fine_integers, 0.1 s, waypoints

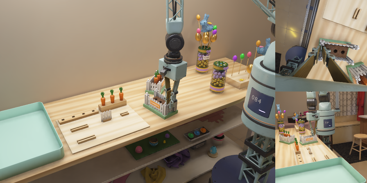R 470 -280 836, 0 0 -100, 17 -99 0, 14. Base. Camera 1193 645 1543, -43 -76 -48, -87 50 0
46961,-27951,83607,31286,2628,37,1401,0,0,0

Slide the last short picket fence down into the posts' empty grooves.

47048,-28000,85307,31285,2507,85,1400,10,-1,1
